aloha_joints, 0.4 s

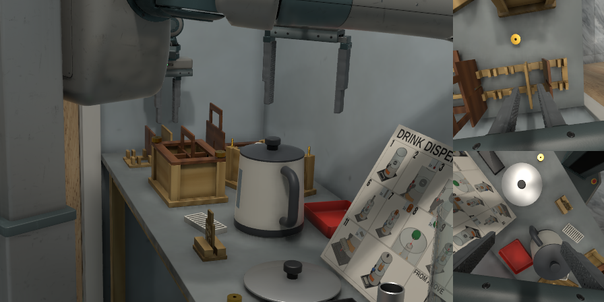R joints 83 43 -75 139 -87 100 -104, 406 -176 309, 0 0 -100, -35 94 0, 128. L joints 55 57 -60 85 72 -88 89, 615 477 123, 0 0 -100, -91 42 0, 34. Torso joints 777. Base. Camera -662 -1063 597, 67 69 -27, 72 -69 3
[0.958, 0.990, -1.050, 1.483, 1.251, -1.531, 1.555, 0.27, 1.441, 0.753, -1.317, 2.433, -1.511, 1.748, -1.822, 1.00, 0.777, 0.000, 0.000, 0.000]

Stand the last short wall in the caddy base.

[0.917, 0.962, -1.083, 1.421, 1.227, -1.448, 1.532, 0.27, 1.440, 0.753, -1.318, 2.433, -1.513, 1.748, -1.822, 1.00, 0.778, 0.000, 0.000, 0.000]
